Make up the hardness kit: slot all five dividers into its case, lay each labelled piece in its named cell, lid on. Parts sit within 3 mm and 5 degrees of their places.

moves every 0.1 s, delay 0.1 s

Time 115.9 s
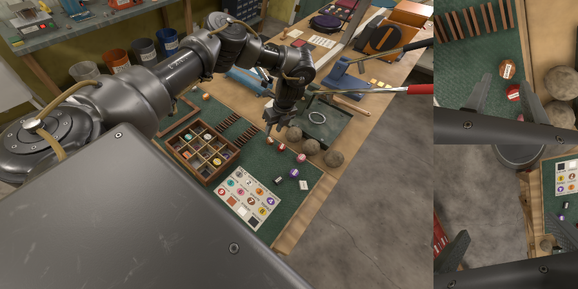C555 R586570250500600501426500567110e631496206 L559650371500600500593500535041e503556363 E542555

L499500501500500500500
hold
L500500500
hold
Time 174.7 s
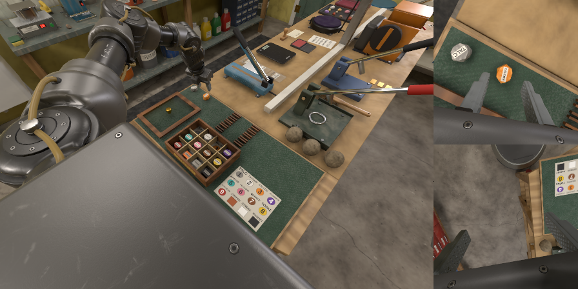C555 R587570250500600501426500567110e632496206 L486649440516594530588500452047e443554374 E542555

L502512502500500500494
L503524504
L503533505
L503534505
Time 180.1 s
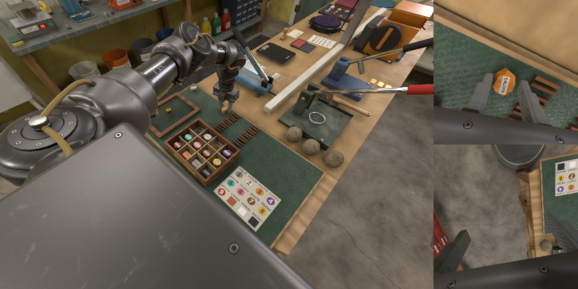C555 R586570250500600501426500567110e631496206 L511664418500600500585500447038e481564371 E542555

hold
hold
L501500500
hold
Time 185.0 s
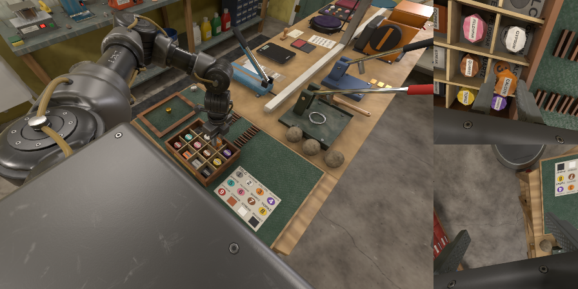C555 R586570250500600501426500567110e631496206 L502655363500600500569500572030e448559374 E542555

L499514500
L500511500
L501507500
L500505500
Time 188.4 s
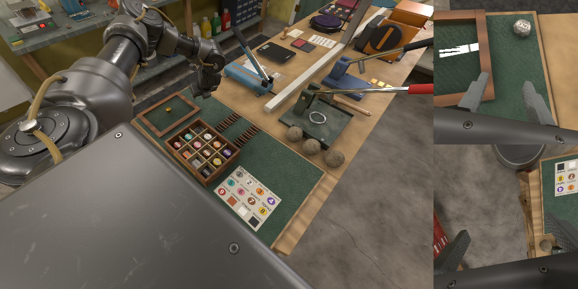C555 R586569250500600501426500567110e631496206 L479649429475582552590500544054e453553375 E542555

L483501556513508505500e494519498
L486501545509506503500e496517498
L490501532506504502500
L496500517504502501500
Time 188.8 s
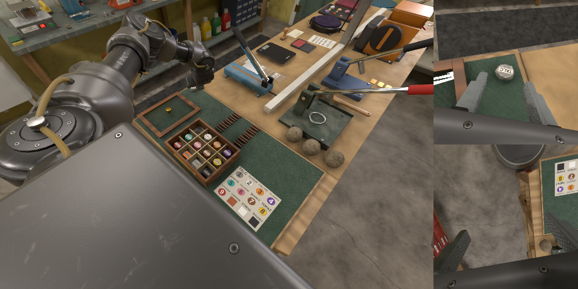C555 R587570250500600501426500567110e632496206 L473650450475572565594501535054e452560374 E542555

L499500506
hold
hold
hold
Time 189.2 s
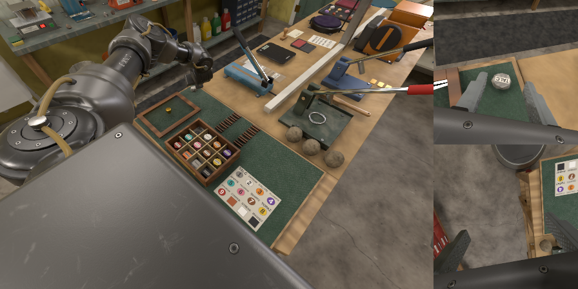C555 R586570250500600501426500567110e631496206 L472650453475570567594500534054e452561375 E542555

hold
hold
L499501500
hold
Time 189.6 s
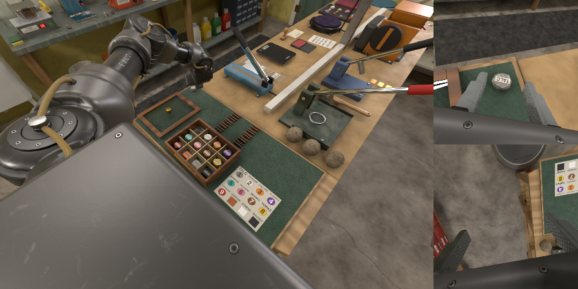C555 R587570250500600500426500567110e632496206 L472650453475570567594500534054e452561374 E542555

hold
L500500500
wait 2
L498509506500501500496
L495519512
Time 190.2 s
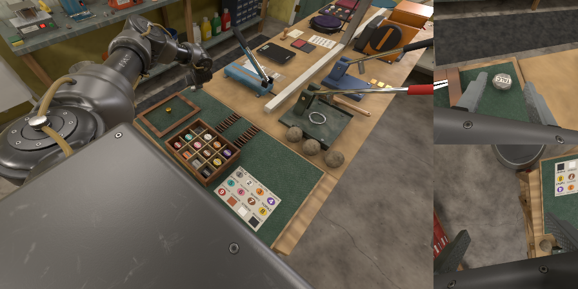C555 R586570250500600501426500567110e632496206 L472651453475570567594500534054e452562374 E542555

L494528514
L496530512
L498525507
L500518502
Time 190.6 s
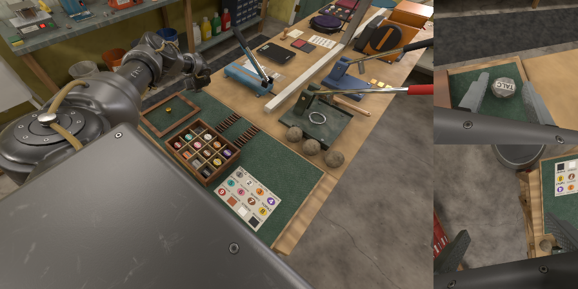C555 R586570250500600501426500567110e632496206 L469662459476570567594500534050e458571373 E542555

L500509499
L500503499
hold
hold
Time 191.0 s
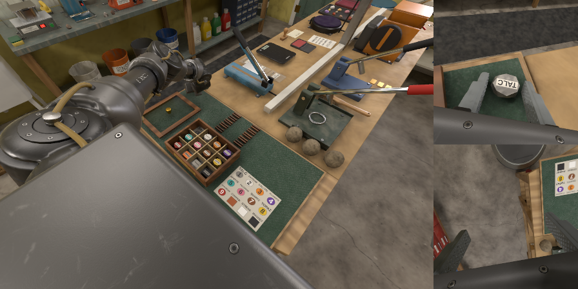C555 R586570250500600501426500567110e631496206 L469665459476570568594500533050e461576371 E542555

hold
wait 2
L500498500
hold
hold
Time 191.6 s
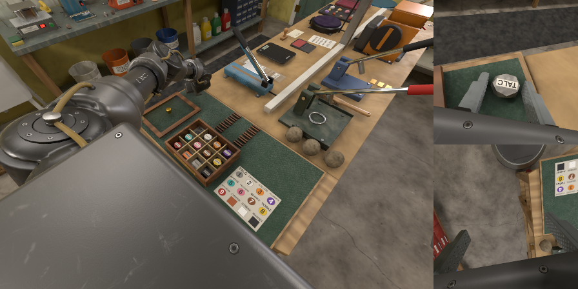C555 R586570250500600501426500567110e631496206 L469665459476570568594500533050e461576371 E542555

hold
L501500500500500500497
hold
hold
L499500499500500500497
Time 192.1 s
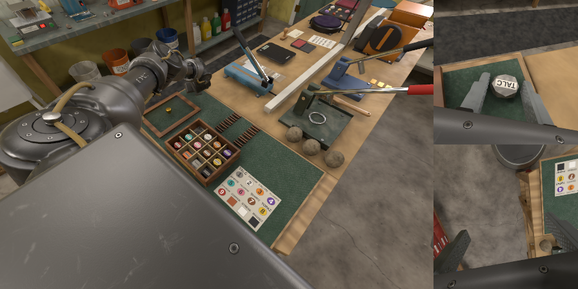C555 R586570250500600500426500567110e631496206 L470665459476570568594500533047e461576371 E542555

hold
L500500500500500500497
hold
L501500500500500500497
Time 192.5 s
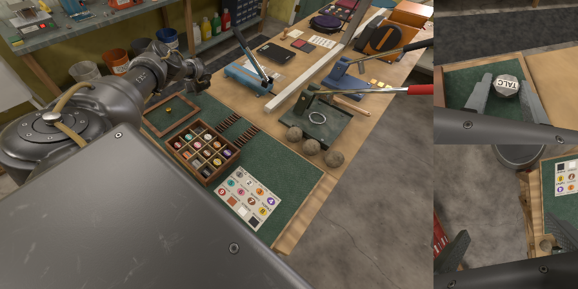C555 R587570250500600501426500567110e632496206 L469665459476570568594500533041e461576371 E542555

hold
L500499500500500500497
hold
hold
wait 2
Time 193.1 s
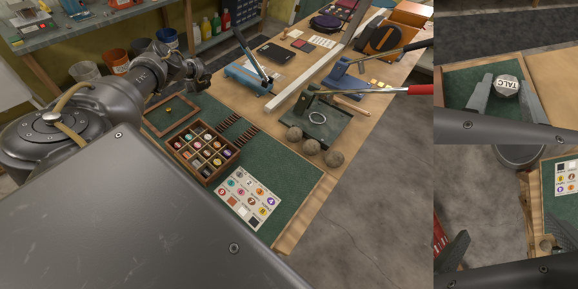C555 R587570250500600500426500567110e632496206 L470665459476570567594500533039e461576371 E542555

L502486496
L506474490
L517475476
L526486461e494480504
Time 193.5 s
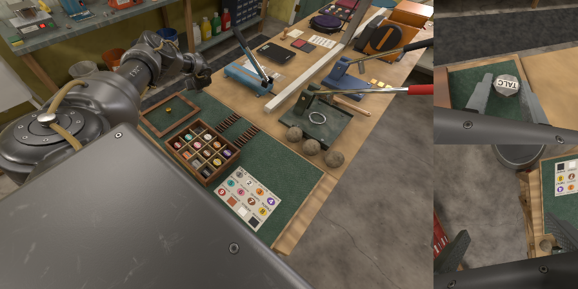C555 R586570250500600500426500567110e631496206 L471659456476570568594500533039e457570373 E542555

L533494452e503489502
L535498451e510495501
L535500451e516500500
L535500451
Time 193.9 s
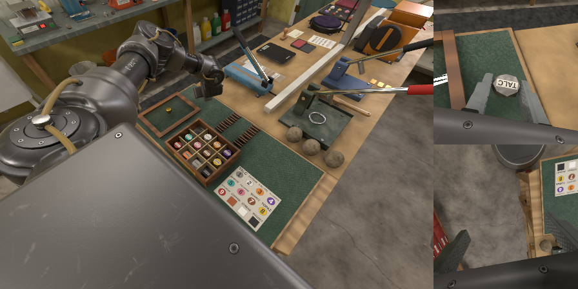C555 R586570250500600500426500567110e631496206 L484657437476570568594500533039e457565374 E542555

L534500451
L535501450
L534501450e541507493
L535500450e551499491
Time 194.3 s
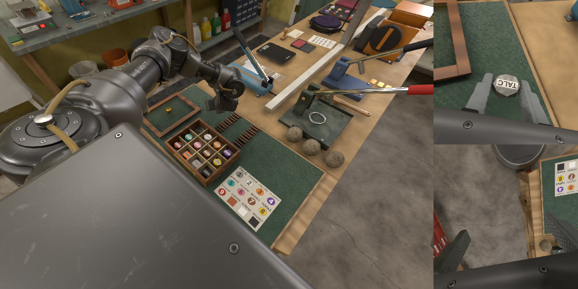C555 R587570250500600500426500567110e632496206 L498657417476570568594500533039e467567373 E542555

L536500450e559491488
L535500450e565488482
L535500449500499500500e568485476
L533499450e567485470
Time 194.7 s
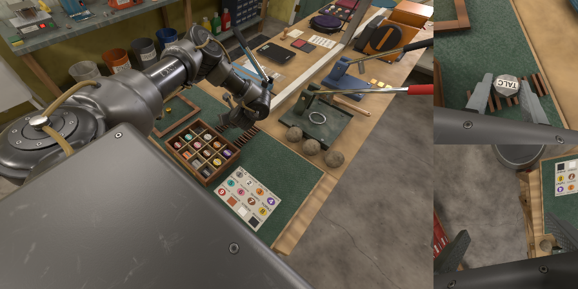C555 R586570250500600500426500567110e631496206 L512657397477570568594500533039e489565368 E542555

L534499450e564487465
L534499451e559493460
L534500451e555493456
L533502451e553493451
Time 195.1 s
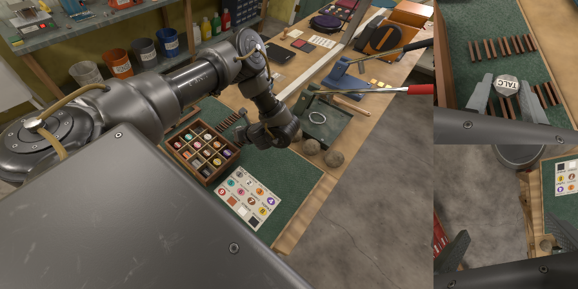C555 R586570250500600501426500567110e631497206 L526657378476570568594500533039e514560355 E542555

L528511458e543501454
L521519469e527514465
L512521482
L504517494
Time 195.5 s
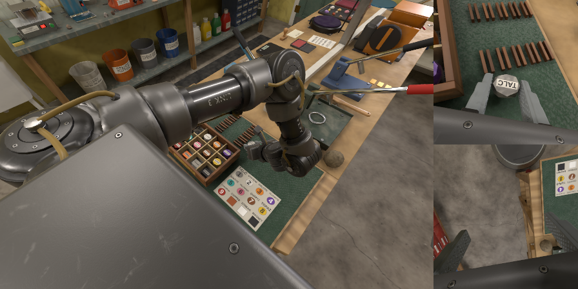C555 R586570250500600501426500567110e631496207 L537662362476570568594500534039e531561338 E542555

L500509500
L499503501
hold
hold
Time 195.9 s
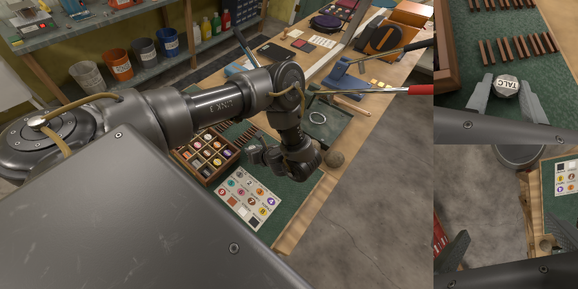C555 R587570250500600500426500567110e632496206 L538665361476570567594500534039e532565335 E542555

hold
L500500500500500500507
hold
hold
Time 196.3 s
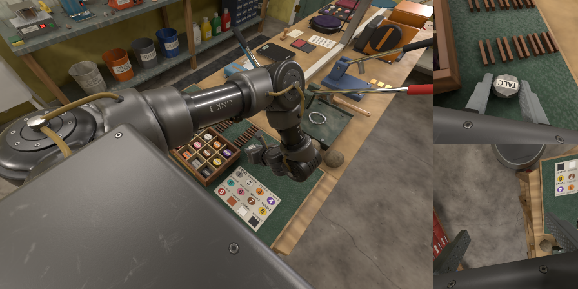C555 R586570250500600501426500567110e631496206 L538665361476570567594500534040e532565335 E542555

hold
L500498499494500498500
L500493497483500495500
L501489496476500492500
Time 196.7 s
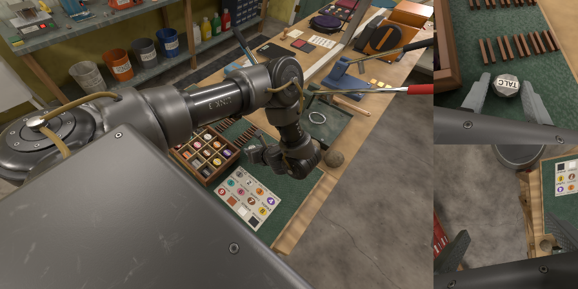C555 R586570250500600501426500567110e631496206 L537664361477574564594500534046e531564337 E542555

L501488495473500490500e449471554
L501491496477506492500e446486548
L502494499484518496500e452497537
L503498500488532498500e453506530
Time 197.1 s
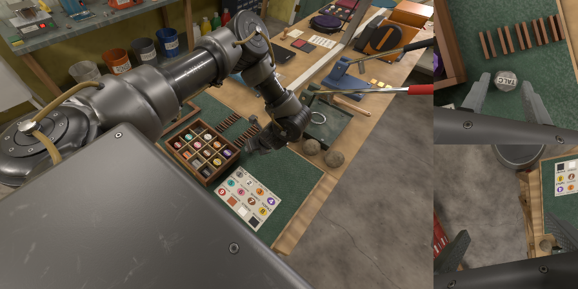C555 R587570250500600501426500567110e632496206 L538660359489592537596500528046e514553356 E542555

L503500500488544500500
L502500501487551501497
L500500501487555504500
L499500500487555506500e472502511
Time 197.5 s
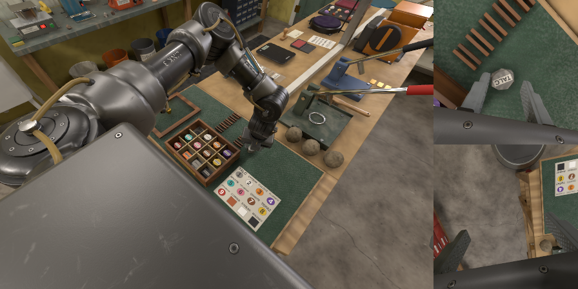C555 R586570250500600501426500567110e631497206 L539661360507598521594501466043e496553367 E542555

L498500500489554509500e484505506
L498500501491548509500
L499499501494538508500e504503498
L499503501497524505500
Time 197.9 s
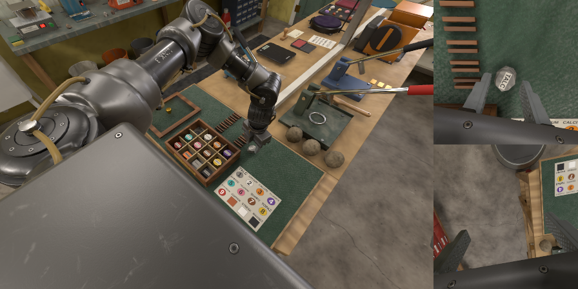C555 R587570250500600501426500567110e632497206 L539660360503600502549501413043e489553369 E542555

L498511500499512503500
L498513500
L499507500500500500500
hold
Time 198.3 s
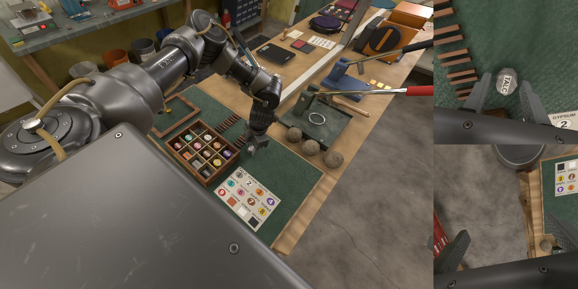C555 R586571250500600500426500567110e632497206 L538665360499600500534500406043e491557368 E542555

hold
hold
Re497495497 L500500500500500500497
L500500500500500500496
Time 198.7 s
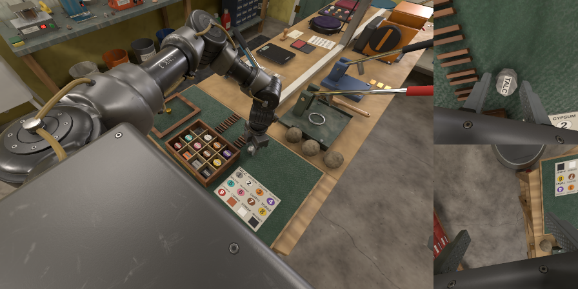C555 R586571250500600501426500567110e632497207 L538665360500600500535500406043e491557369 E542555

hold
hold
L500500500500500500497
hold
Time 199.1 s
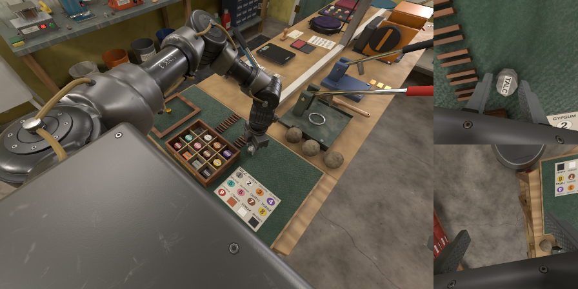C555 R586571250500600500426500567110e631496206 L538665360500600500535500406036e491557368 E542555

L500500500500500500497
hold
L500500500500500500497
hold
hold
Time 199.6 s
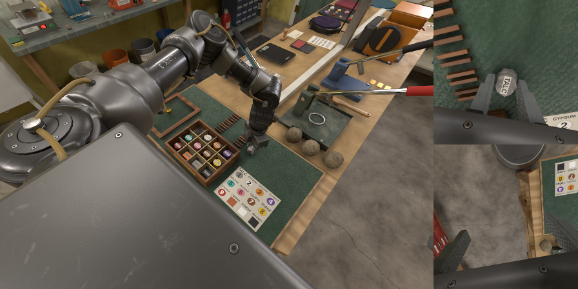C555 R586571250500600501426500567110e631496206 L538665360500600500535500406032e491557368 E542555

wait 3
L500486500500500500490
L498472500500498500490
L492458503500491499490
L481456507500481500500
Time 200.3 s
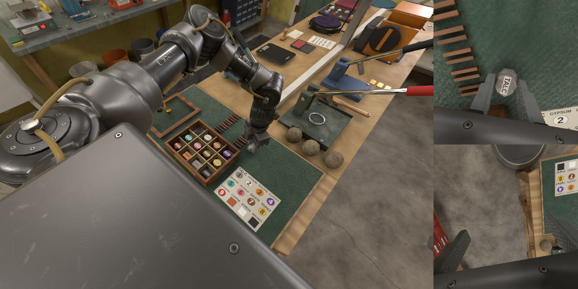C555 R586571250500600500426500567110e631496205 L538660360500600500536500407032e490554369 E542555

L465467514500467500490
L453485519499456500490
L448498521499451500490e447500509
L451501520499450501500
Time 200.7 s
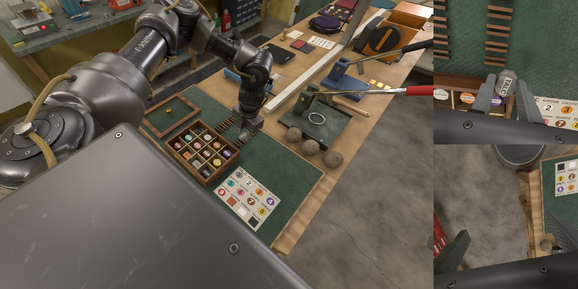C555 R586571250500600501426499567110e631496206 L525647365500600501571500430030e473547374 E542555

L454500519500449501500
L455500518500449501500
L455499518500450500500
L452500519500450500500
